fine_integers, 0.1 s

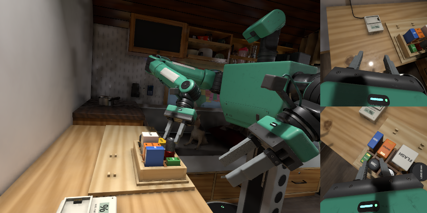R 531 32 897, 48 31 -82, 55 -84 1, 34. L 573 326 948, 58 -41 -71, -57 -82 0, 60. Camera 833 534 1096, -43 -89 -15, -90 42 10
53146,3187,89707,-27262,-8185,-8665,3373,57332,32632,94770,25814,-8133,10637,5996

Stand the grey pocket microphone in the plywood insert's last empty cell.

53149,2990,86937,-27231,-8275,-8626,2515,57335,32636,94760,25813,-8135,10629,5996
